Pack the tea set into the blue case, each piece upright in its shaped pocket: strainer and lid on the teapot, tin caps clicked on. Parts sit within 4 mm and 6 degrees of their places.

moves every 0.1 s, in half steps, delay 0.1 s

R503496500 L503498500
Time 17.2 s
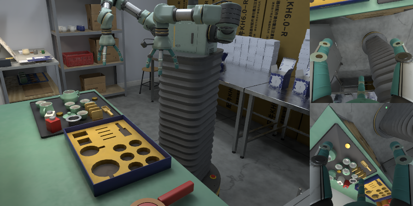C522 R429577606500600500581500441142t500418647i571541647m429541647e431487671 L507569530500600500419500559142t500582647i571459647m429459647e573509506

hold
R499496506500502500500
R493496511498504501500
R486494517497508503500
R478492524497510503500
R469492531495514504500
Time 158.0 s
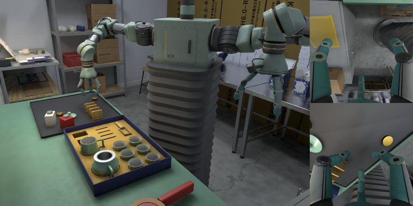C522 R406617579500600499576500565060t500462646i533519647m467519646e427530640 L584568424500600500412500547142t500582647i571459647m429459647e646520456

R498538611501506502500
R500544575
R500538541
hold
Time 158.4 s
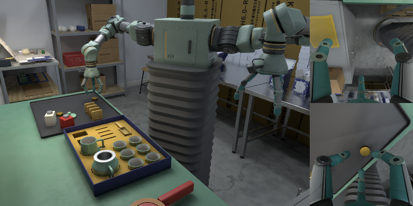C522 R405622597500600500578500563060t500462646i533519647m467519646e438528649 L584569424500600500412500547142t500582647i571459647m429459647e646520456

hold
hold
R503498503
R503498503
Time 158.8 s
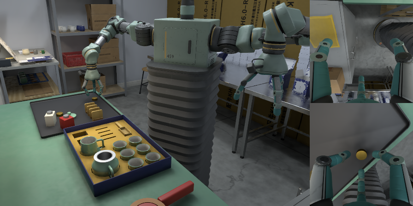C522 R405625599500600500578500563060t500462646i533519647m467519646e439529649 L584569424500600500412500547142t500582647i571459647m429459647e645520456

hold
hold
R501516502t500504500i496497500m504498500
R504532502
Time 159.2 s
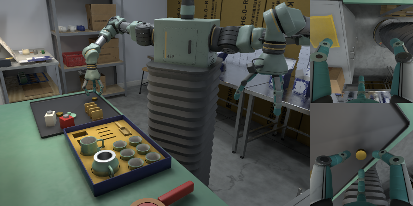C522 R405626600499600500578500563060t500462646i533519647m467519646e439529649 L584568424500600500412500547142t500582647i571459647m429459647e646520456

R504538502t500504500i496497500m504498500
R504532502t500504500i496498500m504498500
R503524500t500502500i497498499
R501518502t500505499i492496498m507496498
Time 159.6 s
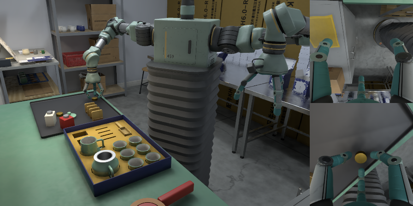C522 R405631600500600500578500563050t500466646i529516647m471517646e437531648 L584569424500600500412500547142t500582647i571459647m429459647e646520456

Rt500501500i498499500m501499500
R501504502t500505499i494496498m506496498
Rt500499501i503502501m498501501
Rt500499501
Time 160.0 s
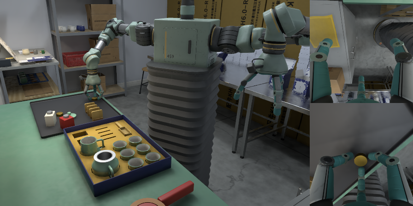C522 R405633600500600500578500563041t500470646i524514646m476514646e436532647 L584569424500600500412500547142t500582647i571459647m429459647e646520456

hold
Rm498501501
Rt500505500i496498500m504498500
Ri496498500
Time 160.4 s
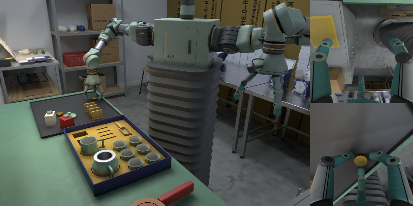C522 R405634600499600500578500563045t500469647i526515646m474515647e436532647 L584569424500600500412500547142t500582647i571459647m429459647e646520456

Rt500505500i496498500
Rt500505500i496498500m504498500
Rt500505500i496498500m504498500
Rt500505500i496497500m504498500
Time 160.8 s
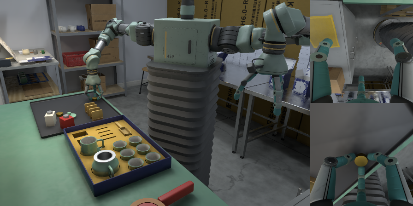C522 R405634599499600500578500563033t500476647i522513646m479513646e436532647 L584569424500600500412500547142t500582647i571459647m429459647e646520456

Rt500501500i496497500m499500500
Rt500503498i497498498m503497498
Rt500507497i493496496m508495496
hold
R495492488
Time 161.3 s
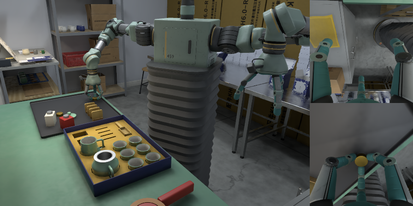C522 R405633600499600500578500563030t500477647i520512646m480512646e436532647 L584569424500600500412500547142t500582647i571459647m429459647e646520456

R487478466e480506485
R475466435
R462458407
R452456386
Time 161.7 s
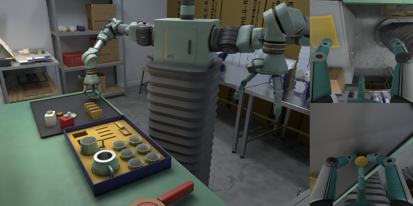C522 R404631595499600500578501563029t500478646i520512646m480512646e433533645 L584569424500600500412500547142t500582647i571459647m429459647e646520456

R447456377
R448458374
R449458373
R449458373
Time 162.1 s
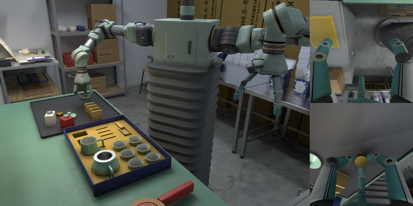C522 R395624576500600500578500563029t500478646i520512646m480512646e420534634 L584569424500600500412500547142t500582647i571459647m429459647e645520456

R448456372
R448456372
R448456372
R448458372e441506382
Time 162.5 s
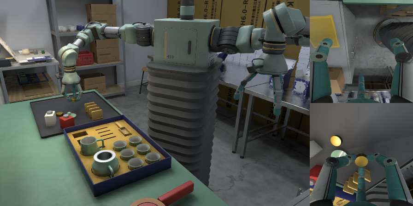C522 R386618555500600500578500563029t500478646i520512646m480512646e408536618 L584568424500600500412500547142t500582647i571459647m429459647e646521456

R448460372e447500377
R449462373e454494372
R450466375e461492371
R456476391
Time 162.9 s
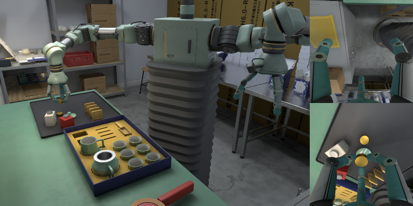C522 R377612534500600500578500563029t500478646i520512646m480512646e399536599 L584568424500600500412500547142t500582647i571459647m429459647e646520456

R467488416
R479496447
R490498472
hold
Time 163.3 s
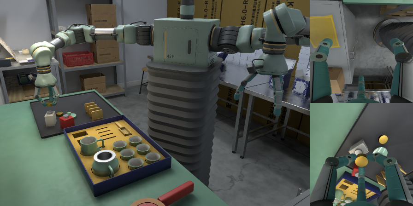C522 R371609518500600500578500563029t500478646i520512646m480512646e396536583 L584569424500600500412500547142t500582647i571459647m429459647e646520456

hold
R501498502
hold
R501500502
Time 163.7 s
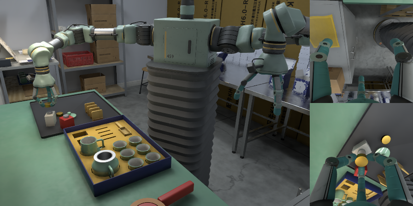C522 R370609516500600500578500563029t500478646i520512646m480512646e395536581 L584568424500600500412500547142t500582647i571459647m429459647e646520456

R501504502
R503508503
R503508503
hold
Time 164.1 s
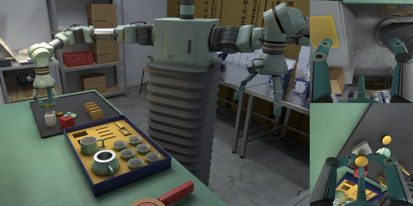C522 R370611516500600500578500563029t500478646i520512646m480512646e395536581 L584569424500600500412500547142t500582647i571459647m429459647e646520456

R501500502
hold
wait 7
R500508503499500498500
R499520506
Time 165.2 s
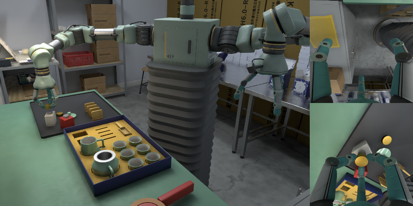C522 R370611516500600500578500563029t500478646i520512646m480512646e395537581 L584569424500600500412500547142t500582647i571459647m429459647e646520456

R499530506500500497500
R501532504
R500530503
R501526502
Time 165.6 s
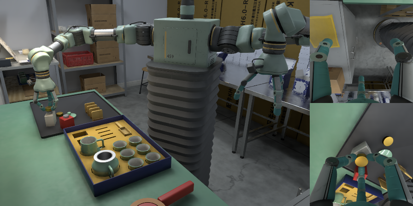C522 R370615517501600500578499563029t500478646i520512646m480512646e395538580 L584569424500600500412500547142t500582647i571459647m429459647e646520456

R501516502
hold
hold
hold
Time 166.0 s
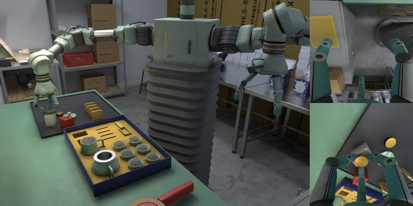C522 R370619517501600500578499563029t500478646i519512646m480512646e395539580 L584569424500600500412500547142t500582647i571459647m429459647e646520456

Rt500503499i497498499m504497499
Rt500501500i499500500m501500500
Rt500498500i501501500m499501500
Rt500497500i503501500m498501500
Rt500496500i504502500m497502500
Rm497502500
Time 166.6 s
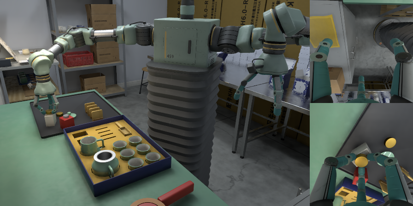C522 R370619517501600500578499563033t500476647i521513646m478513646e395540580 L584569424500600500412500547142t500582647i571459647m429459647e646520456

Rt500497500i502501500m498501500
Rt500498500
R503492500t500498500i501500500m499500500
R504482502
R504476502500500503500
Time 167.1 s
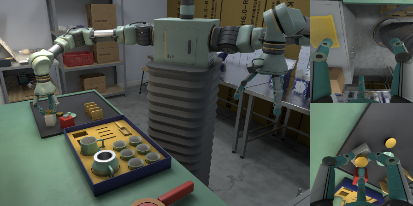C522 R370619517501600500578499563040t500472647i524514646m476514646e395540580 L584569424500600500412500547142t500582647i571459647m429459647e646520456

R504474502
R504478502
hold
hold
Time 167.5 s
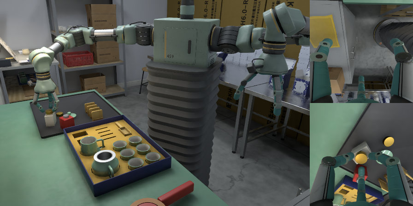C522 R370616517500600500578500563041t500471647i524514646m476514646e395538581 L584569424500600500412500547142t500582647i571459647m429459647e646520456

hold
hold
Rt500509500i494496500m507496500
Rt500512500i491494500m510494500
Rt500513500i491494500m510494500
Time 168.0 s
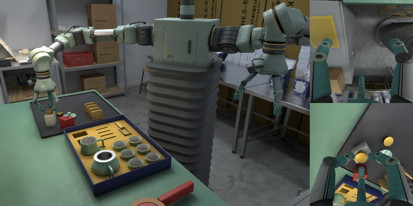C522 R370615517500600500578500563034t500475647i522513646m478513647e395538581 L584569424500600500412500547142t500582647i571459647m429459647e646520456

Rt500506500i490494500m510494500
Rt500506500i496498500m504497500
Ri496498500m504497500
Rt500504498i497499498m504498498
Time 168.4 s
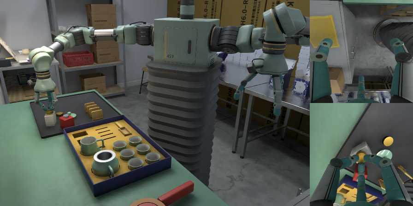C522 R370615517500600500578500563014t500485647i513507647m488507647e395538581 L584569424500600500412500547142t500582647i571459647m429459647e646520456

Rt500508496i489494495m511494494
R501500502t500501500i498499500m501500500
R501504502t500498502
R501510502t500497502
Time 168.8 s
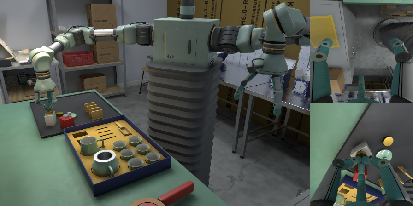C522 R370615517500600500578500563002t500490645i508505645m493504645e395538581 L584569424500600500412500547142t500582647i571459647m429459647e646520456

R501512502m498501501
R501516502
R503520503t500498501m498500501
R503522503i501501501
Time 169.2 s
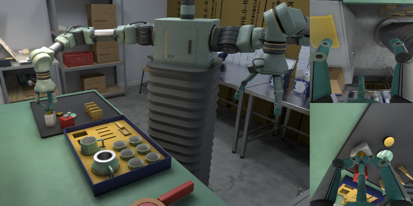C522 R370616517499600499578501563005t500489646i510506646m491506646e395539581 L584569424500600500412500547142t500582647i571459647m429459647e646520456

Rt500497501
Rm497500501
Ri502501502m497500502
R500520503t500497502
Rm496501502
R500516503t500496502
R501506504t500496502m496501502
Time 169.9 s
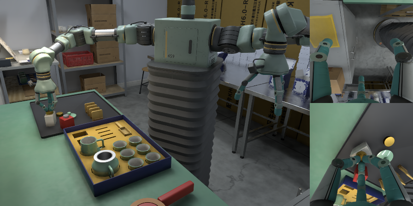C522 R370616517499600499578501562005t500489646i510505646m491506646e395539580 L584569424500600500412500547142t500582647i571459647m429459647e646520456

R501498504
R500490503i503502503m495501503
R500486503t500496502
Ri503502502
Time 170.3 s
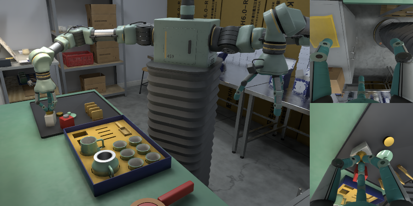C522 R370616517500600500578500563007t500488647i510506647m490506647e395539580 L584569424500600500412500547142t500582647i571459647m429459647e646520456

Rt500501500i501501500m499500500
Rt500502499i499499499m502500499
Ri498499498m503500498
hold
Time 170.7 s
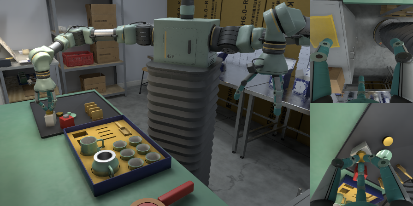C522 R370615517500600500578500563011t500487647i512507648m487506648e395538581 L584568424500600500412500547142t500582647i571459647m429459647e646520456

Rt500497500i502501499m499501499
Rt500489500i510506500m490506500
R504498502500498500500t500484500i514508500m486508500
R504500502i512507500
hold
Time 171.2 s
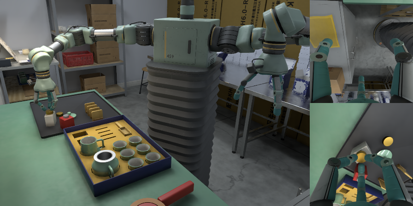C522 R370615517500600500578500563026t500478647i518510647m482510647e395538581 L584569424500600500412500547142t500582647i571459647m429459647e646520456

R503500503500498500500
R501500502
R501500502500496500500
R501500502
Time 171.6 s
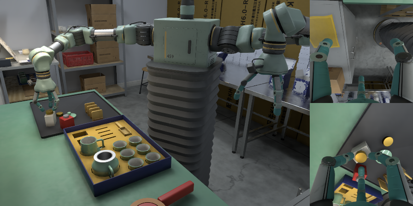C522 R370615517500600500577500564041t500471647i525514647m475514647e395538581 L584568424500600500412500547142t500582647i571459647m429459647e646520456

R503500503
R503502503500498500500
R503508503
R501514502
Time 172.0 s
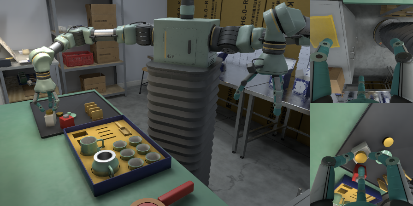C522 R370616517500600500576500565041t500471647i525514647m475514647e395538581 L584569424500600500412500547142t500582647i571459647m429459647e646520456

R501518502
R501516502
R501510502
hold
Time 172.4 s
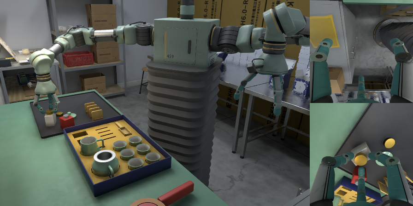C522 R370619517500600500576500565041t500471647i525514647m475514647e395539580 L584569424500600500412500547142t500582647i571459647m429459647e646520456

hold
hold
Rt500505500i497498500m504498500
Rt500506500i496497500m504497500
Rt500506500m504497500
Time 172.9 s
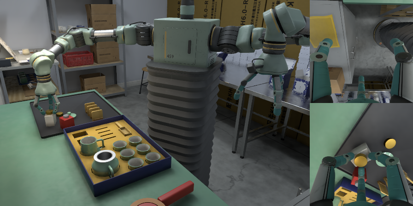C522 R370619517500600500576500565038t500473647i524514647m477514647e395540580 L584569424500600500412500547142t500582647i571459647m429459647e646520456

Rt500506500i496498500m504497500
Rt500501500i496498500m505498500
Ri496498500m501500500
Rt500504499i498499499m503498499
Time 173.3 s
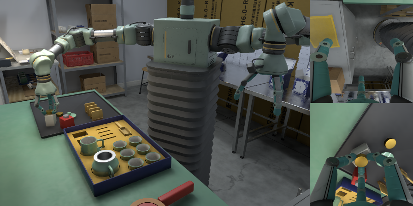C522 R370619517500600500576500565031t500477648i520512647m480512647e395540580 L584569424500600500412500547142t500582647i571459647m429459647e646520456

Rt500508497i494497497m506496497
Rt500510497i493496497m509495496
Rt500508497i493495497m509494496
hold
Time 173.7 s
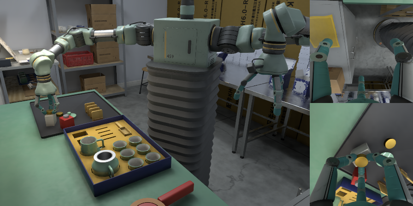C522 R370619517500600500576500565029t500479647i519511647m480512647e395540580 L584569424500600500412500547142t500582647i571459647m429459647e646520456

R501488502
R501478502
R501466502
R504460502
R504468502
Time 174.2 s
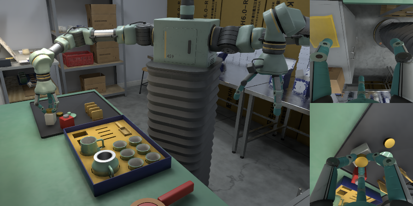C522 R370617517500600500576500565028t500479647i519511647m480512647e395539581 L584569424500600500412500547142t500582647i571459647m429459647e646520456

hold
R501490502t500508497i491495496m509493495
Rm511493495
Rt500510496i489494495m512492494
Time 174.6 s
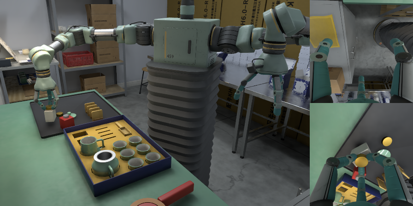C522 R371613517500600500576500565028t500479647i519511647m480512647e395538581 L584569424500600500412500547142t500582647i571459647m429459647e646520456

hold
R501482502m511492495
R501456502
R510432497500506500500
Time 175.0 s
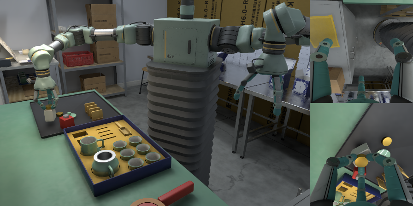C522 R370612517500600500576500565028t500479647i519511646m480511647e395538581 L584569424500600500412500547142t500582647i571459647m429459647e646520456

R524418485500516500500
R539424472500528500500
R552442462500538500500
R559462456500544500500
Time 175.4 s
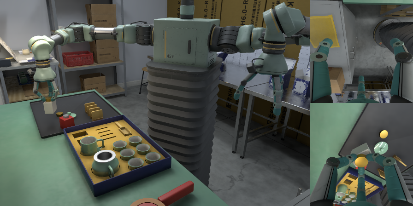C522 R374601514500600500582500558028t500479647i519511646m480511647e395534582 L584568424500600500412500547142t500582647i571459647m429459647e646520456

R565476453500546500500
R565486453500548500500e498494460
R565490453500548500500
R564492455500548500500
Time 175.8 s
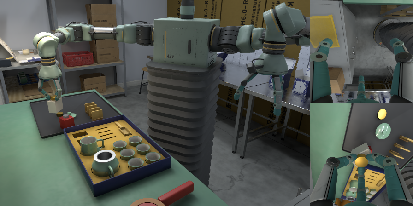C522 R384597506500600500594500534028t500479647i519511646m480511647e395533577 L584569424500600500412500547142t500582647i571459647m429459647e646520456

R565494453500548500500
R565498453499548498500
R565498453499550498500
R565500453499550498500
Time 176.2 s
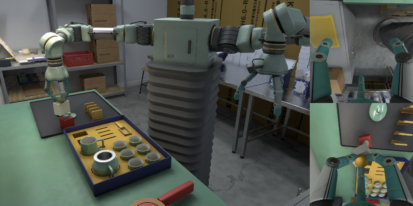C522 R395597499500600500600500508028t500479647i519511646m480511647e395533570 L584569424500600500412500547142t500582647i571459647m429459647e646520456

R564502455500550500500i490493495m512493495
R565504453500548500500
R565506453500548500500
R565514453500548500500
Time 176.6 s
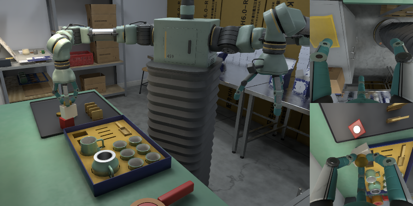C522 R405597491500600500598500480028t500479647i519511646m480511647e395535562 L584569424500600500412500547142t500582647i571459647m429459647e646520456

R563524453500548500500
R555534462500542500500
R538542474499528498500
R521542488499516498500
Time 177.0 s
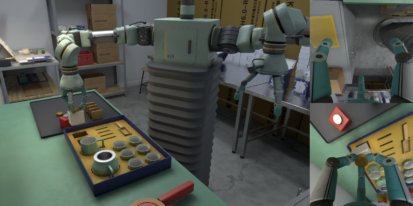C522 R415602483500600501590501456028t500479647i519511646m480512647e397539552 L584569424500600500412500547142t500582647i571459647m429459647e646520456

R509534498
R501522502
R500514503
R500508503
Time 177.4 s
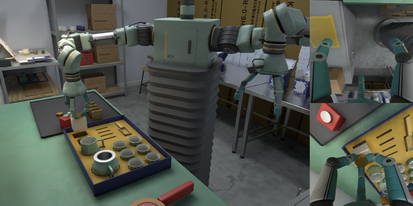C522 R416608482500600500588500452028t500479647i519511646m480512647e398543550 L584569424500600500412500547142t500582647i571459647m429459647e646520456

R501504502
hold
hold
hold
